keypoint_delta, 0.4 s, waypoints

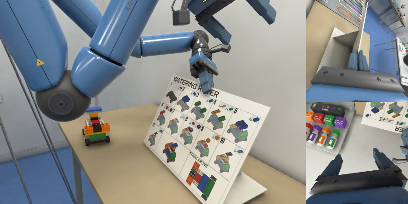R 191 -6 484, 79 58 19, -50 44 75, 94. L 181 182 677, 5 63 -78, -74 -49 -45, 7. Base. Camera 449, 1 32 95, 100 -3 0

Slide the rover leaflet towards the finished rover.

R499500501 L456501563512501503502495498 B500500500
